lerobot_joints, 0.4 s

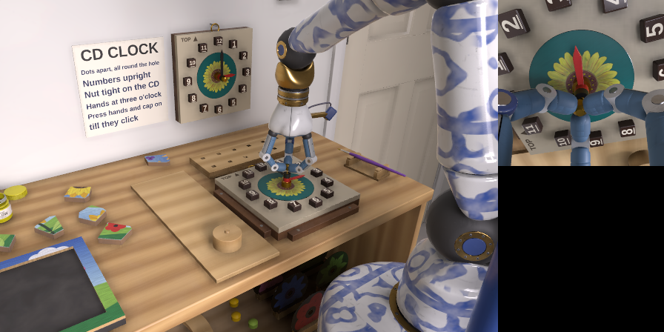R joints -38 9 -38 116 7 57 -141, 429 20 68, 0 0 -100, -73 68 0, 7, tips 0 -13 132, 10 5 131, -10 5 132. Torso joints 378. Base. Camera -166 559 489, 71 -53 -46, -58 -81 3
{"j1.pos": -38.4, "j2.pos": 9.2, "j3.pos": -38.5, "j4.pos": 116.2, "j5.pos": 6.9, "j6.pos": 56.8, "j7.pos": -140.5, "grip.pos": 5, "thumb_x.pos": 0.0, "thumb_y.pos": -12.5, "thumb_z.pos": 131.6, "index_x.pos": 9.7, "index_y.pos": 5.4, "index_z.pos": 131.4, "middle_x.pos": -10.2, "middle_y.pos": 5.2, "middle_z.pos": 131.5, "t1.pos": 378.5, "forward.pos": 0.0, "left.pos": 0.0, "turn_left.pos": 0.0}

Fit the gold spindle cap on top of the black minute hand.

{"j1.pos": -38.1, "j2.pos": 9.8, "j3.pos": -38.2, "j4.pos": 117.0, "j5.pos": 7.5, "j6.pos": 55.5, "j7.pos": -140.9, "grip.pos": 0, "thumb_x.pos": 0.0, "thumb_y.pos": -8.6, "thumb_z.pos": 129.4, "index_x.pos": 5.2, "index_y.pos": 1.9, "index_z.pos": 128.4, "middle_x.pos": -4.8, "middle_y.pos": 2.1, "middle_z.pos": 127.8, "t1.pos": 378.5, "forward.pos": 0.0, "left.pos": 0.1, "turn_left.pos": 0.0}
